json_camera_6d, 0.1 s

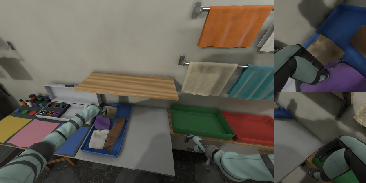R 276 290 540, -27 59 76, -8 -80 60, 25, tips 13 21 104, 18 58 105, 4 58 105. L -257 204 794, -1 82 57, -15 57 -81, 0, tips 14 -32 104, 14 -42 105, 5 -38 53. Base. Head 9 36. Camera 705, -1 -79 -61
{"right": {"position": [0.276, 0.290, 0.540], "rotation": [-0.959, -0.105, -0.261, -0.076, -0.797, 0.599], "gripper": 0.025, "thumb": [0.013, 0.021, 0.104], "index": [0.018, 0.058, 0.105], "middle": [0.004, 0.058, 0.105]}, "left": {"position": [-0.257, 0.204, 0.794], "rotation": [0.988, 0.091, -0.121, -0.151, 0.566, -0.810], "gripper": 0.000, "thumb": [0.014, -0.032, 0.104], "index": [0.014, -0.042, 0.105], "middle": [0.005, -0.038, 0.053]}, "base": [0.000, 0.000, 0.000], "head": [0.149, 0.621]}

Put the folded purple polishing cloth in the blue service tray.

{"right": {"position": [0.276, 0.290, 0.540], "rotation": [-0.959, -0.106, -0.262, -0.076, -0.797, 0.599], "gripper": 0.025, "thumb": [0.013, 0.020, 0.104], "index": [0.018, 0.058, 0.105], "middle": [0.003, 0.059, 0.105]}, "left": {"position": [-0.256, 0.204, 0.812], "rotation": [0.988, 0.093, -0.120, -0.151, 0.529, -0.835], "gripper": 0.000, "thumb": [0.016, -0.060, 0.090], "index": [0.020, -0.012, 0.087], "middle": [0.005, -0.038, 0.053]}, "base": [0.000, 0.000, 0.000], "head": [0.149, 0.622]}
